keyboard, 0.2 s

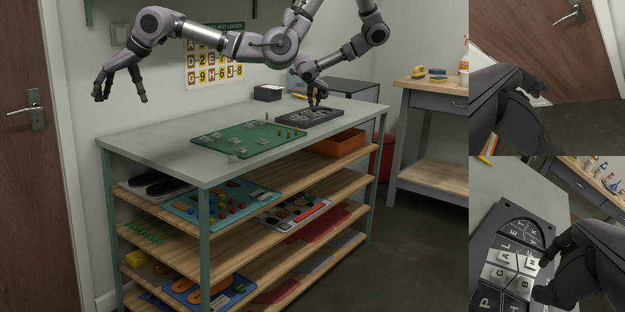R 378 459 1926, 2 100 3, 82 -3 57, 14, tips 15 26 125, 22 66 126, 5 43 74, -11 40 66, -27 38 59. L -295 256 1127, 0 100 0, 98 0 -20, 96, tips 15 12 123, 26 -105 124, 5 -106 125, -16 -106 122, -40 -102 103. Base. Camera 1389, 0 35 94, 100 -1 0

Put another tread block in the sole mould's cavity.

R> x1 B 0 1 0.2
